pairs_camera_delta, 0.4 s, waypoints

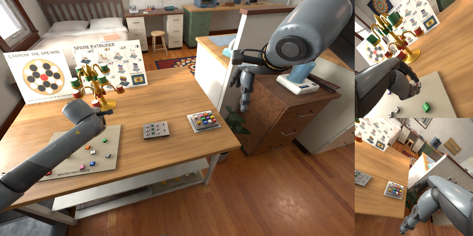R 183 -70 433, 0 70 72, 7 -72 69, 96, tips 17 -13 122, 29 106 124, 6 107 125, -18 107 121. L -360 32 699, -1 66 75, 42 68 -60, 1, tips 17 -32 123, 24 -56 125, 6 -44 72, -13 -40 64. Camera 1404, 0 -69 -72

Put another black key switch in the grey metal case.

R: position x=+0 y=+0 z=+0 | L: position x=+141 y=-21 z=+20 rotation rx=+0.0 ry=-2.3 rz=-2.1 grip=-1 thumb thumb_x=+1 thumb_y=-3 thumb_z=-1 index index_x=+0 index_y=+3 index_z=-1 middle middle_x=+0 middle_y=+0 middle_z=+0 ring ring_x=+0 ring_y=+0 ring_z=+0
